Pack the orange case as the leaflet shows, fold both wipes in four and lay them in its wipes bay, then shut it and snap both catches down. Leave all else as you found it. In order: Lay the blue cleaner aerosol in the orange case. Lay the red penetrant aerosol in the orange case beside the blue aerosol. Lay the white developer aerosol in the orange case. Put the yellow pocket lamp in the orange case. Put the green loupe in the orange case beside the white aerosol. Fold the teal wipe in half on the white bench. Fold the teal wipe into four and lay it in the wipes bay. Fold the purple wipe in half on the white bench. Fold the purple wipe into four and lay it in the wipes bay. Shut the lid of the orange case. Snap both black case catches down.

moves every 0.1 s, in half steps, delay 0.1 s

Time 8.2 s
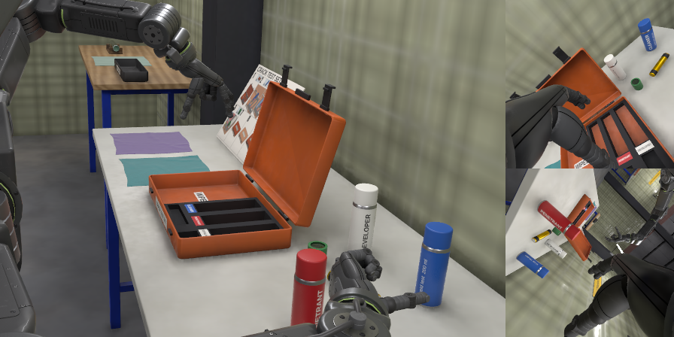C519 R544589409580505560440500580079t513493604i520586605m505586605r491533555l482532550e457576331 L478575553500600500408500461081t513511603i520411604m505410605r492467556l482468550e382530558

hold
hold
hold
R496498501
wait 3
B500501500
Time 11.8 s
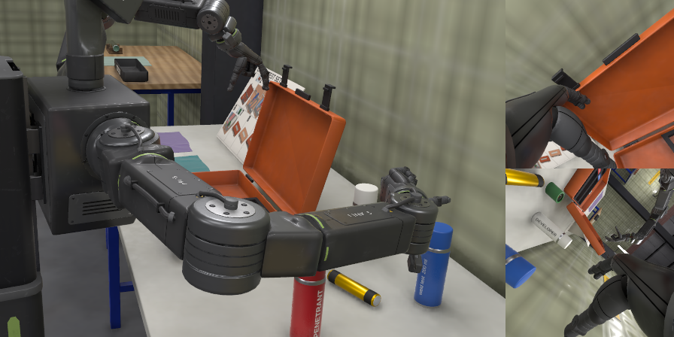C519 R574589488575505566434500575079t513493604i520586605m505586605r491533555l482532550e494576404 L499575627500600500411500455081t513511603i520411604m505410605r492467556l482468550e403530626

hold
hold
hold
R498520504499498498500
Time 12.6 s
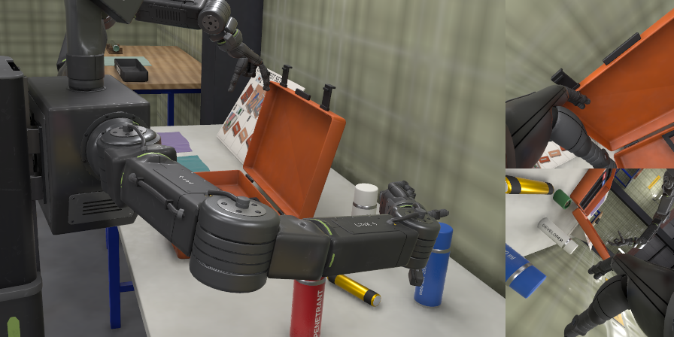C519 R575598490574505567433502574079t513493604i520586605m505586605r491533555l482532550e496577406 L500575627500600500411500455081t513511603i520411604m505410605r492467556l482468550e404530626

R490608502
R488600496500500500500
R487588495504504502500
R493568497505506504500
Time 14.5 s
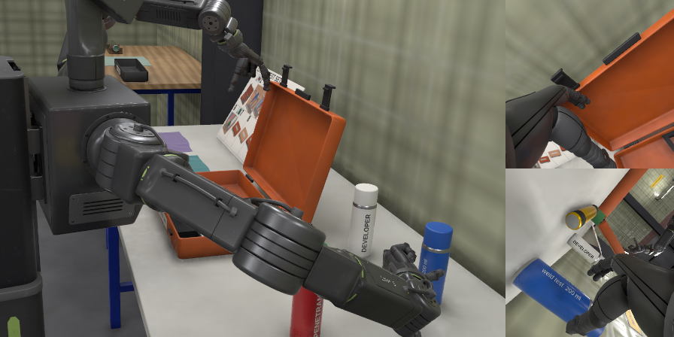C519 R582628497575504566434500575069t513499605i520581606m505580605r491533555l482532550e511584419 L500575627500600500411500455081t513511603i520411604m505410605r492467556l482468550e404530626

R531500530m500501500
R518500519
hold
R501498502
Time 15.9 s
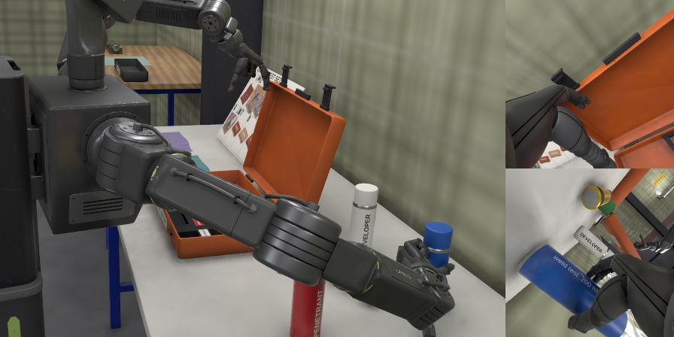C519 R589628502575505566434500575058t513503605i520575606m505573605r491533555l482533550e516585426 L500575627500600500411500455081t513511603i520411604m505410605r492467556l482468550e404530626

Rt500503500i500497500m500495500
Rt500503500i500497500m500495500
Rt500503500i500497500m500501500
Rt500499500i500496500m500501500
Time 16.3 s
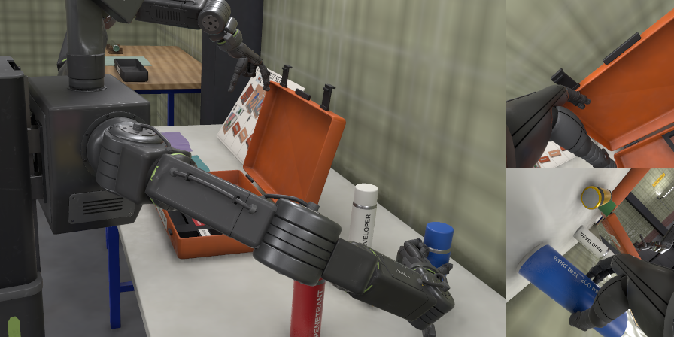C519 R589628503575505566434500575051t513506605i520572606m505568606r491533555l482533550e516585426 L500575627500600500411500455081t513511603i520411604m505410605r492467556l482468550e404530626

hold
Ri500496500
Rt500500499i501500500
Rt500512499i500495499m500494498r500501499l500500499
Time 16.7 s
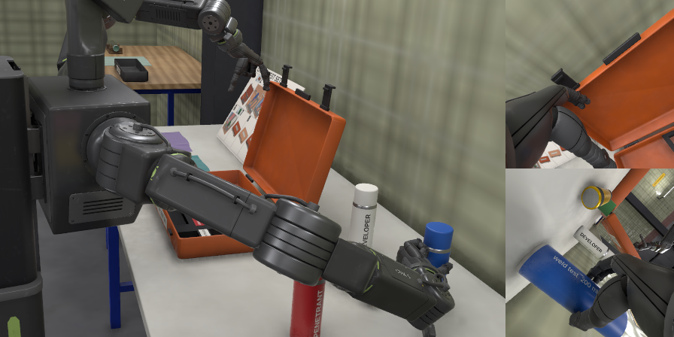C519 R589628502575505566434500575051t513506605i520569606m505570606r491533555l482533550e516585426 L500575627500600500411500455081t513511603i520411604m505410605r492467556l482468550e404530626

Rt501524497i499490499m500488497r500500498l500500498
Rt502530495i499485498m500485496r500500497
Rl501500498
R497494500t502530493i499483497m500483496r500500498l501500498
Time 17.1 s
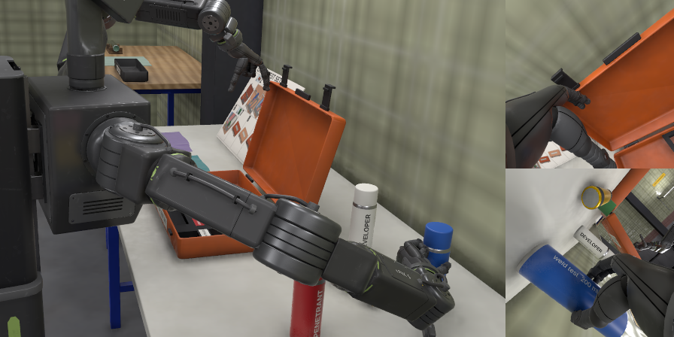C519 R589628503575505566434500575046t513510605i520568605m505568605r492533553l482533548e516585426 L500575627500600500411500455081t513511603i520411604m505410605r492467556l482468550e404530626

R496474501r500500498
R494448502498498504500r500500498l500500498
R479428505494492512500r500500498
R464420511488486521500
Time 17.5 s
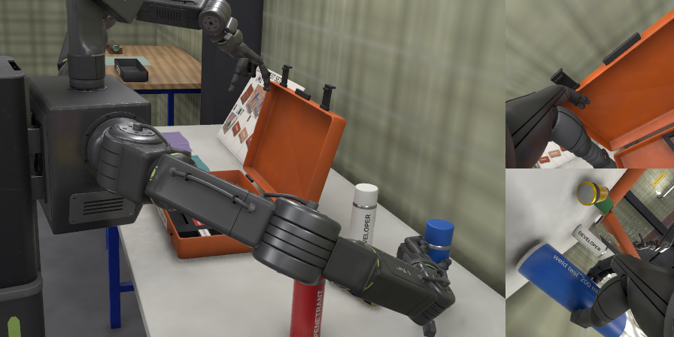C519 R589625503575505566434500575045t513509605i520567605m506567605r492533551l482533546e515584424 L500575627500600500411500455081t513511603i520411604m505410605r492467556l482468550e404530626

R448420517481480528500r500500498l500501498
R440424522477478530500
R435430526474476533500
R435436529472478534500
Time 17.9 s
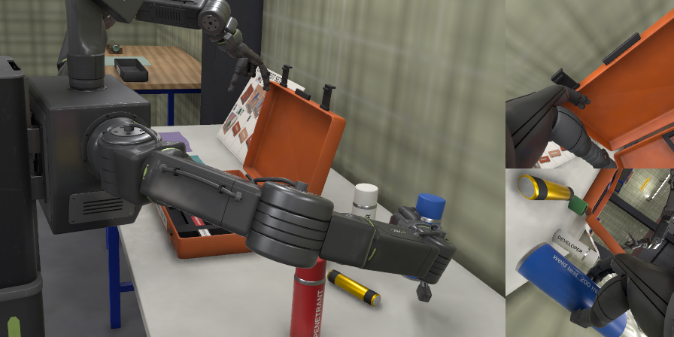C519 R580611506565524572426497567045t513509605i520567605m506567605r492533549l482534544e512573419 L500575627500600500411500455081t513511603i520411604m505410605r492467556l482468550e404530626

R431438531470478533500r500501499l500501499
R429440535469478532500
R427444539467478530500e510462518
R425446543465480530500
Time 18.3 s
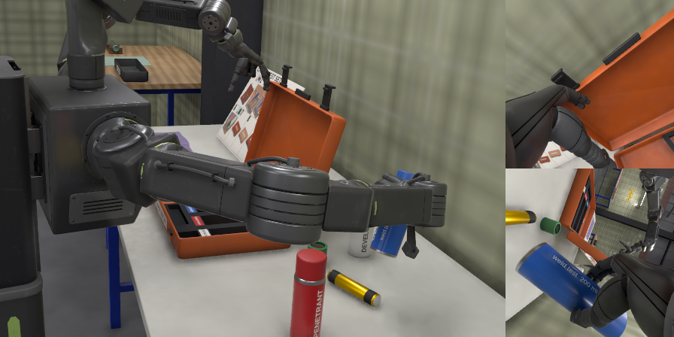C519 R570603510551545573420493560045t513509605i520567605m506567605r492534548l482535543e511568419 L500575627500600500411500455081t513511603i520411604m505410605r492467556l482468550e404530626

R423450547465482530500r500501499
R421452551463484528500
R417456556462484526500
R413460561462486526500
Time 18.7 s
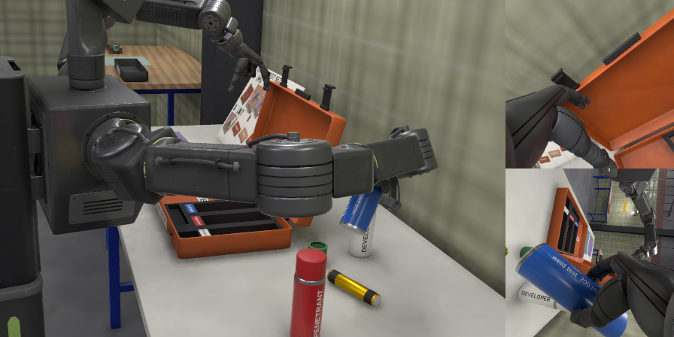C519 R557596518534566567415491552045t513509605i520567605m506567605r492535547l482535543e514560424 L500575627500600500411500455081t513511603i520411604m505410605r492467556l482468550e404530626

R409464569460488526500r499501500
R405470577458490524500
R400476584457494523500e518424595
R398484591459498521500e513424606
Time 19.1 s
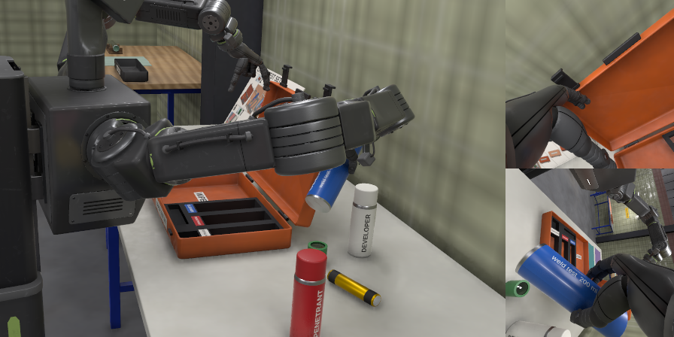C519 R542590528518584551413490548045t513509605i520567605m506567605r491535547l482535543e517549434 L500575627500600500411500455081t513511603i520411604m505410605r492467556l482468550e404530626

R397494597462504519500e507428615
R399504600465508517500
R404514604469512515500
R408522606472518512500
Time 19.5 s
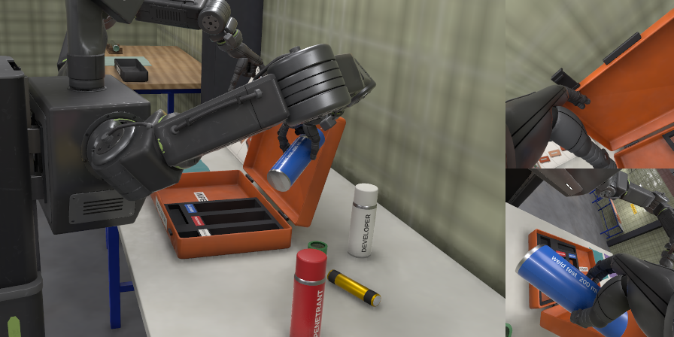C519 R525590544508595529415492551045t513509605i520567605m506567605r491536547l482535543e518537452 L500575627500600500411500455081t513511603i520411604m505410605r492467556l482468550e404530626

R414534607475522510500
R418542606479528508500
R425552606485532506500
R430560605489536505500
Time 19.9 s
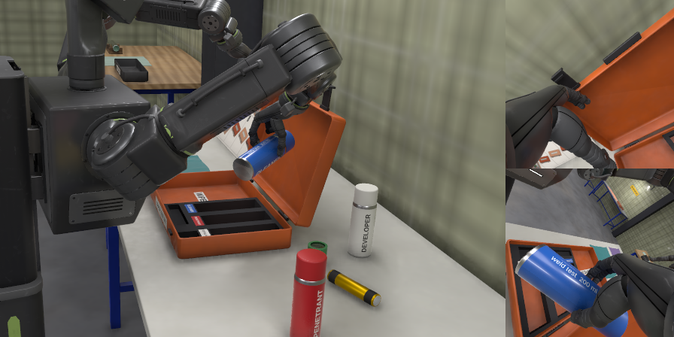C519 R510595561504599512422496562045t513509605i520567605m506567605r491536547l482535543e516530474 L500575628500600500411500455081t513511603i520411604m505410605r492467556l482468550e404530626

R439568604492540503500t503531492m499484496e482514613
R445572602496544501500e478522611
R451576598498546501500e468522608
R457578591502546499500e460520606
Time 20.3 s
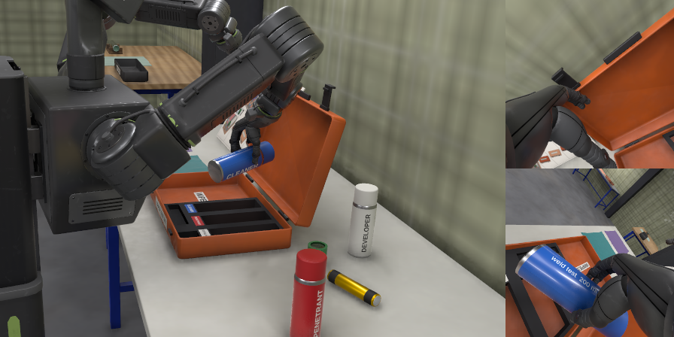C519 R498608581504600503440500580045t513509605i520567605m506567605r491536547l482535543e510531498 L500575628500600500411500455081t513511603i520411604m505410605r492467556l482468550e404530626

R465574578503542500500e460524596
R473568566503536500500e466528580
R484556548502530503500e478532562
R491544533501524504500e489532544
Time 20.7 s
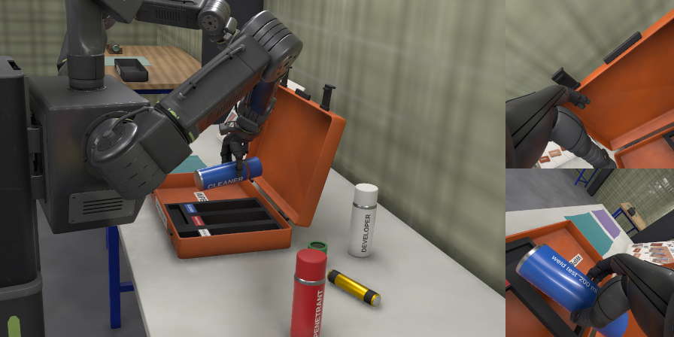C519 R492619593504600501459501591045t514509604i520567605m505567605r491536547l482535543e505534510 L500575628500600500411500455081t513511603i520411604m505410605r492467556l482468550e404530626

R495528518
hold
hold
hold
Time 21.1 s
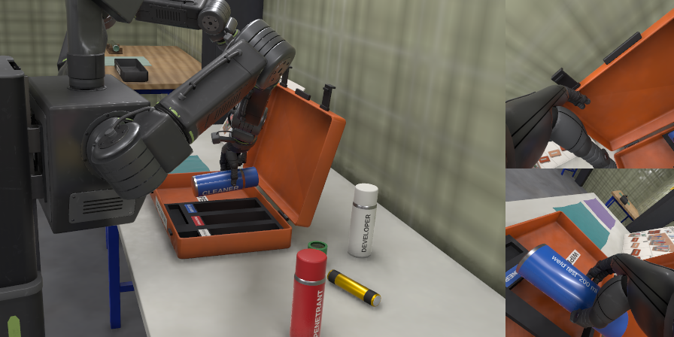C519 R491626598502600500468500595045t514509604i520567605m505567605r491536547l482535543e503538516 L500575628500600500411500455081t513511603i520411604m505410605r492467556l482468550e404529626

R500496497
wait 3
R501496494
Rt501531493m499484496
hold
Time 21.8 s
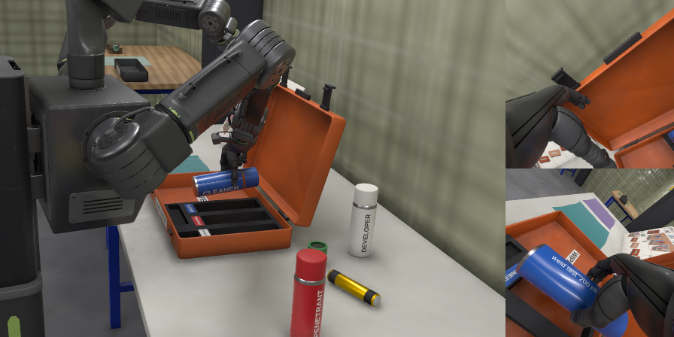C519 R491626598502600501468500595045t514509604i520567605m505567605r491536547l482535543e504538516 L500575628500600500411500455081t513511603i520411604m505410605r492467556l482468550e404529626

hold
hold
R505512497
R512526496e517530503
R515536497500498497500e522538504
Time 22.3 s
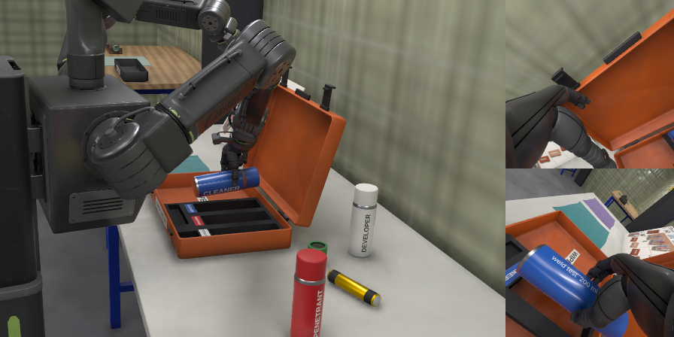C519 R492626598502600501468500595045t513509605i520567605m505567605r491536547l482535543e504538516 L500575628500600500411500455081t513511603i520411604m505410605r492467556l482468550e404529626

R515536497e522540504
R509532496e517532503
R501528494e511526505
R491520494e503516505
